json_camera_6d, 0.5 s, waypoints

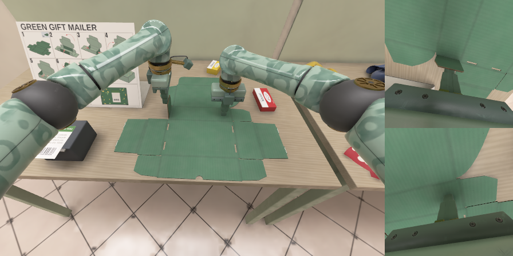R 123 -62 620, 1 64 77, 100 2 -3, 0. L -98 -103 581, -2 63 77, -2 77 -63, 0. Base. Camera 1228, 0 -65 -76
{"right": {"position": [0.123, -0.062, 0.620], "rotation": [0.040, -0.768, 0.639, 0.999, 0.024, -0.034], "gripper": 0.000}, "left": {"position": [-0.098, -0.103, 0.581], "rotation": [1.000, 0.025, 0.005, -0.016, 0.773, -0.634], "gripper": 0.000}, "base": [0.000, 0.000, 0.000]}

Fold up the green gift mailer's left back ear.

{"right": {"position": [0.123, -0.058, 0.624], "rotation": [0.040, -0.767, 0.640, 0.999, 0.024, -0.034], "gripper": 0.000}, "left": {"position": [-0.057, -0.073, 0.614], "rotation": [0.999, 0.048, -0.012, -0.044, 0.758, -0.650], "gripper": 0.001}, "base": [0.000, 0.000, 0.000]}
